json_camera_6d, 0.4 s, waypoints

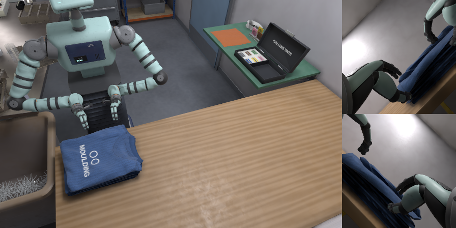R -450 73 1127, 36 93 -1, 31 -13 -94, 35, tips 13 16 104, 17 63 105, 4 63 106. L -309 29 1174, 15 99 -7, -15 9 98, 49, tips 13 -9 104, 18 -70 106, 3 -70 106. Base. Camera 985, 3 -66 -75
{"right": {"position": [-0.450, 0.073, 1.127], "rotation": [0.879, -0.339, 0.334, 0.310, -0.126, -0.942], "gripper": 0.035, "thumb": [0.013, 0.016, 0.104], "index": [0.017, 0.063, 0.105], "middle": [0.004, 0.063, 0.106]}, "left": {"position": [-0.309, 0.029, 1.174], "rotation": [-0.976, 0.140, -0.166, -0.154, 0.090, 0.984], "gripper": 0.049, "thumb": [0.013, -0.009, 0.104], "index": [0.018, -0.070, 0.106], "middle": [0.003, -0.070, 0.106]}, "base": [0.000, 0.000, 0.000]}

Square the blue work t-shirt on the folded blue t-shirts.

{"right": {"position": [-0.448, 0.080, 1.126], "rotation": [0.880, -0.340, 0.333, 0.242, -0.282, -0.928], "gripper": 0.036, "thumb": [0.013, 0.015, 0.105], "index": [0.017, 0.063, 0.105], "middle": [0.004, 0.064, 0.105]}, "left": {"position": [-0.308, 0.039, 1.176], "rotation": [-0.976, 0.140, -0.165, -0.124, 0.265, 0.956], "gripper": 0.053, "thumb": [0.013, -0.007, 0.104], "index": [0.018, -0.072, 0.106], "middle": [0.003, -0.072, 0.106]}, "base": [0.000, 0.000, 0.000]}
